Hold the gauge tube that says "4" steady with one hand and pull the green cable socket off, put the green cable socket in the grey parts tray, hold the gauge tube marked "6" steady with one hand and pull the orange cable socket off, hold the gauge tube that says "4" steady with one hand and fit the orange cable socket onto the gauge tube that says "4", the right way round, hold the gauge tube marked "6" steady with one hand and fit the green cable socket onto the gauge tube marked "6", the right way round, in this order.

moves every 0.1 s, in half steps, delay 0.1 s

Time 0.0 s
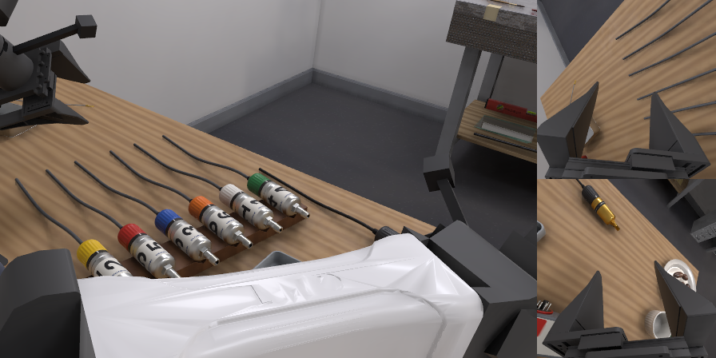C531 R561588352539565565584447503075 L439589445540578548518545412075

hold
R493498512496486492500 L511498499505518504500
R481492529491464479500 L531496497512544510500
R474490543487448468500 L546492495521566515500
R470486551485440462500 L552490494527576518500
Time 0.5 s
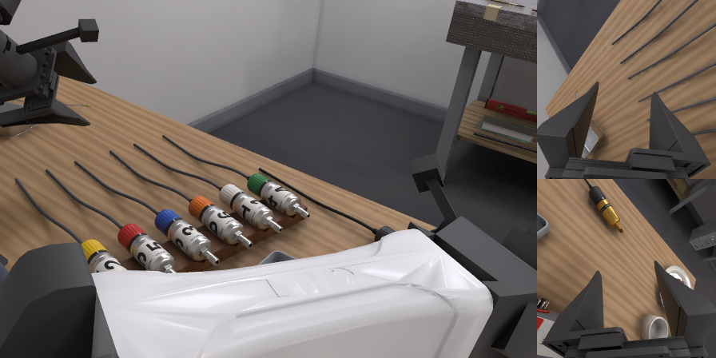C531 R559588355535565567580442515075 L442589444544578545503548412075

R471488554487438460500 L553494493526580519500
R469490552487438460500 L553494490526580519500
R469492552488438458500 L553492493528580516500
R466496553488436458500 L554492495531580513500
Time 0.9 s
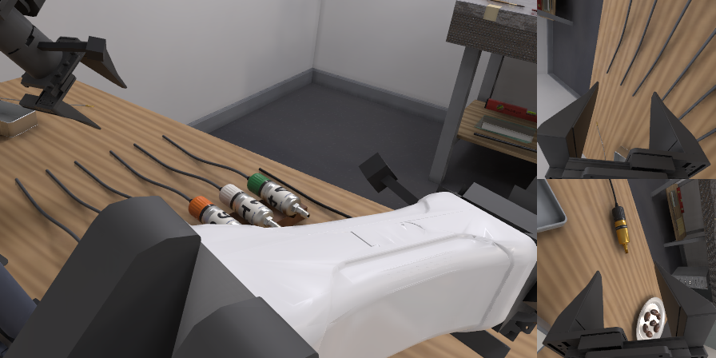C531 R553587363524564573554429545075 L451588442553578532459557429075

R463498553491436458500 L554494495531580510500
R463500553494436458500 L555494497533580507500
R463498553496436458500 L555496494535580506500
R464498556498436456500 L555498494537580502500
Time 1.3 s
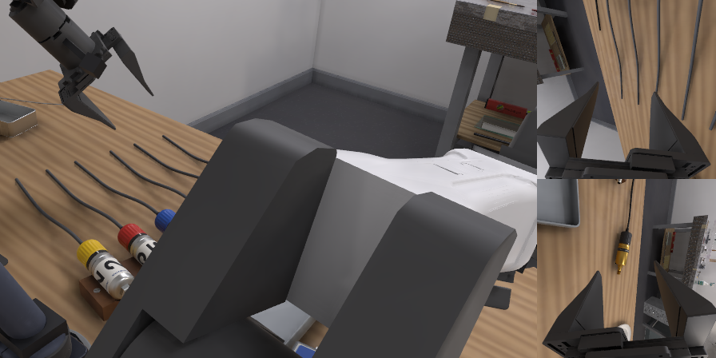C531 R547587372510564576515424563075 L459588440560578518429562466075

R464496556499438457500 L555500494537580500500
R464496556500438456500 L555500494537580497500
R466498555502436457500 L556500495536580494500
R466500555504436459496 L555500494535578493496
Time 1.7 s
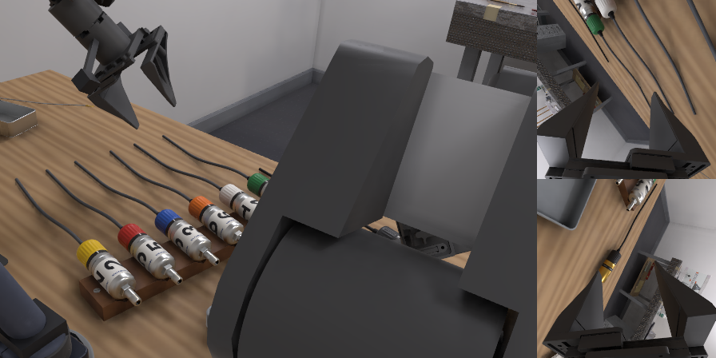C531 R540586381497564577472426561075 L468588438565576504424563515075

R468502554504436459500 L553502493535578493500
R466504553505436460497 L552502491533578491497
R466504553508436460500 L550504490535578490500
R466508550508436460500 L550506490534578487497
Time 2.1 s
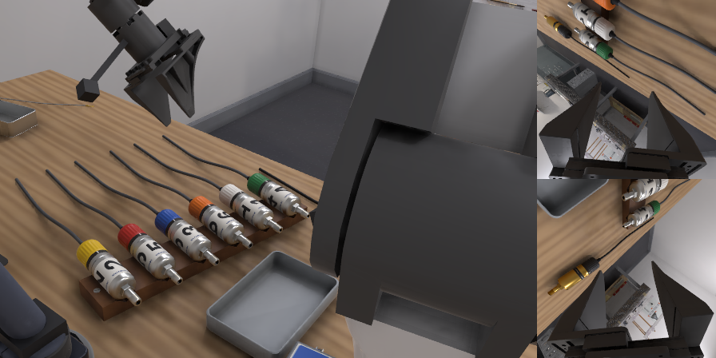C531 R534587390484565574435436542068 L476588436566574489445558559068

R464510549509436461500 L549508489534578484500
R463512550509436461494 L549508489533578483497
R462512552512434461500 L550508487534578481500
R461512553514434462496 L553508487534576479496
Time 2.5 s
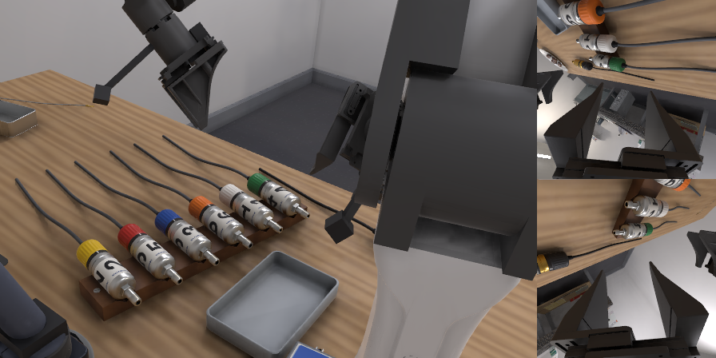C531 R529589398472566570412453510062 L484590435564572473484546587062

R461512553517434464500 L553510484532576475500
R461512553518434466494 L554510483530576470493
R462514549518434466500 L553510484529574469500
R463514547518434466496 L551510486528574466497
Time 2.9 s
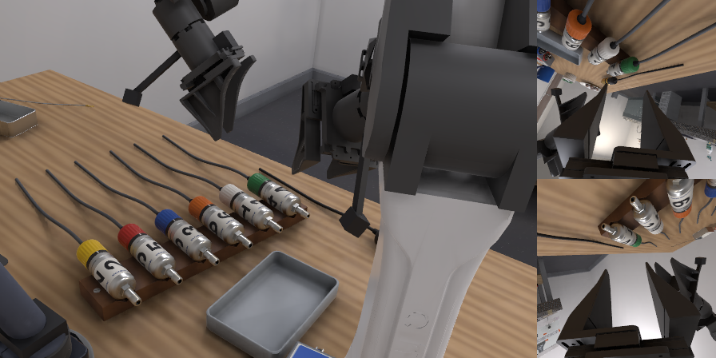C531 R522591407461567563408474470052 L493591432559570459531528591051

R465512544517440470500 L549512489526568469500
R469510540516448474500 L542514491522560474500
R477508530511460481500 L532512493517544480500
R485506521509472486500 L524508494512530486500
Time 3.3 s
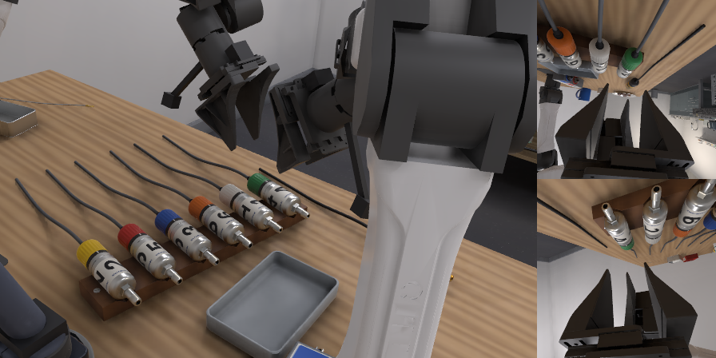C531 R517593414453569555421494439048 L500593430552567448566507575049

R490502512504484493500 L517504496505518491500
hold
R496500502500496500500 L506500500500504497500
hold
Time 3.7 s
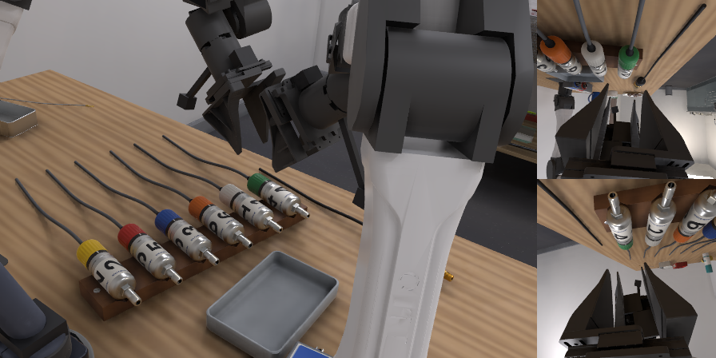C531 R516593416451569553426500432048 L502594430550567445573500568049

R496502502 L504500495500502500500
R496526505496502502500 L510520485493500502500
R494560508492506504500 L522550471485496506500
R495582509491508505500 L527572465481494507500
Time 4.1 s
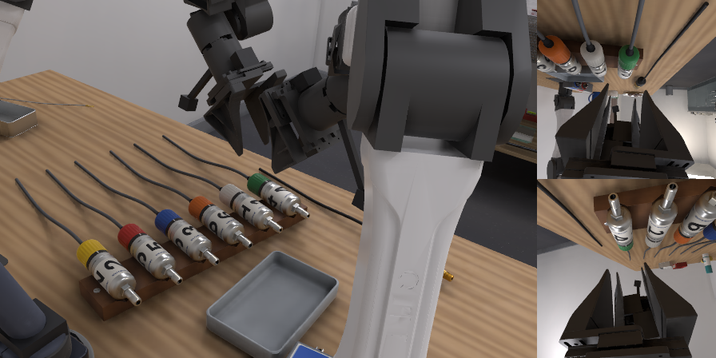C531 R515595417451570553426499433048 L503595429550566444574501568049

R495586503492508504500 L524580465484494507500
R494570500 L516568477488496505500
R496550499 L510550488
R497532500 L507534495
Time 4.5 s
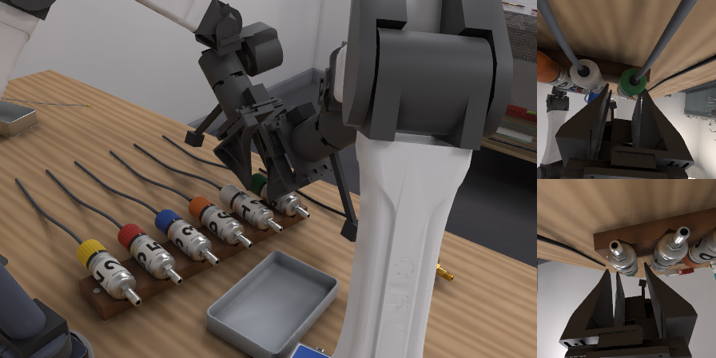C531 R515608417452571552424495436048 L507607424550563440571510569049

R500524500 L503524497
L500518497
R497512497497500500500
hold
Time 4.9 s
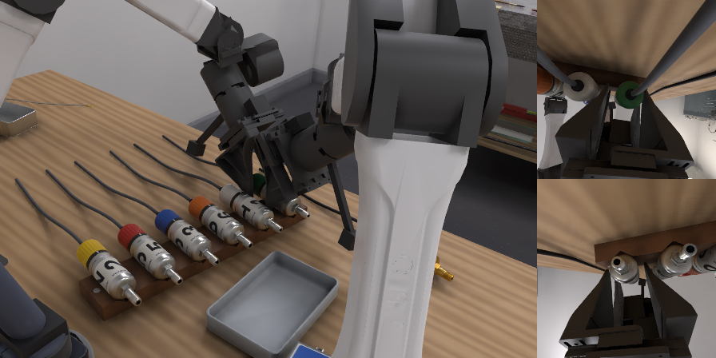C531 R515610418452570552424495436048 L507611425550563440571510570049

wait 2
R498504499499500502500 L502504501500502500500
R498502499499500502467 L502504507502502501466
R496502499499500502500
L503500503
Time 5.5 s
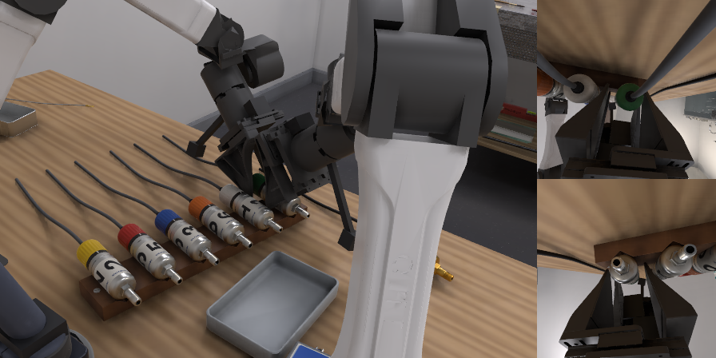C531 R515610418452570552423495436043 L507611425549563440571510569039

hold
R501516483492502501500 L491504508502498504500
R525580408452510491500 L456522549515488520500
R542646326413514482500 L419540594529482534500
R533670274395502482500 L403548609539488538500
R528682236381496483500 L391550620545490540500
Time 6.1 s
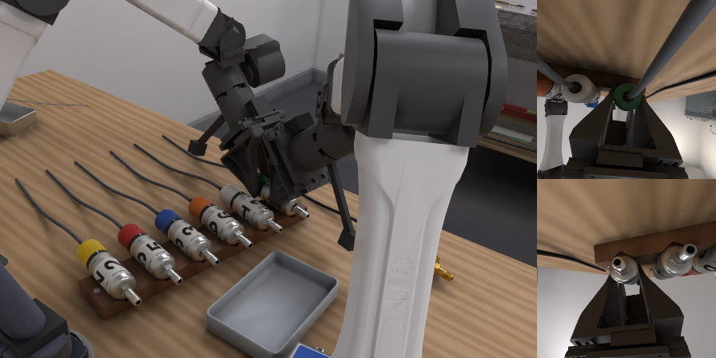C531 R516611417453572551423495436031 L507611427549565442571509570031

R562688221368524473500 L371550637537466555500
R596688215359552463500 L355552650531446568500
R569682213366528473500 L371550637536464556500
R542674211375496481500 L386550621545488543500
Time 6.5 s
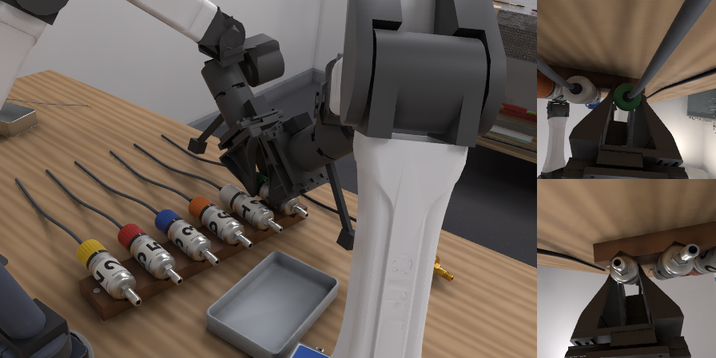C531 R516613417454572551422495438031 L506612428549566443570509571031

R575678200365518470500 L370552633540474552500
R608682194353550460500 L355554650534450565500
R580680196358528470500 L370548639537464555500
R549676199366498479500 L387540625545488540500
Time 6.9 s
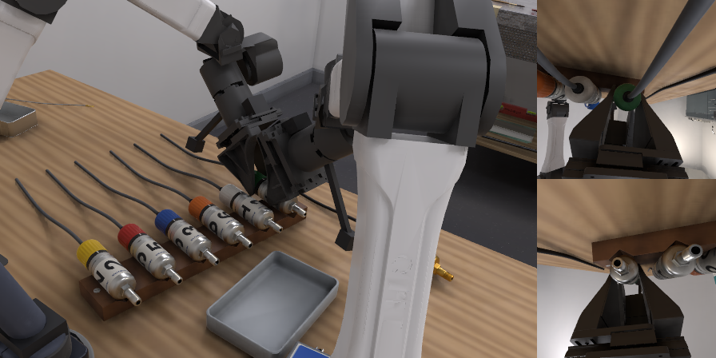C531 R516613417454571552422495437031 L506611429549567444569509571031

R580678191357520468500 L374536640541472548500
R610682182346552457500 L366532656533448557500
R579680185352530467500 L383526645537462547500
R547676187360500477500 L402518629545486530500
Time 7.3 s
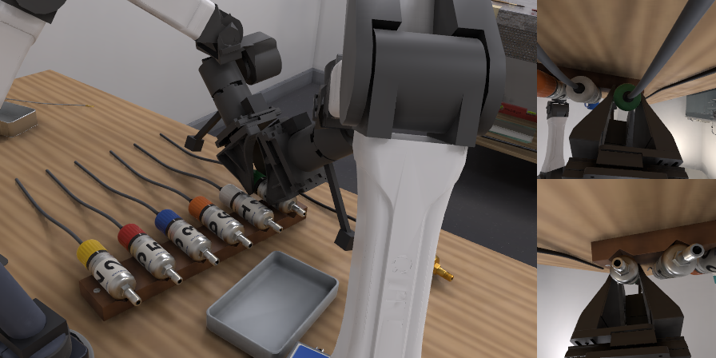C531 R515613418453571552422495437031 L505611429549567444569509572031

R581680176351520466500 L389516642540472539500
R619684169340552454500 L377514658534448550500
R589680173347532465500 L392512650539462541500
R547668195366496479500 L420510621544492522500
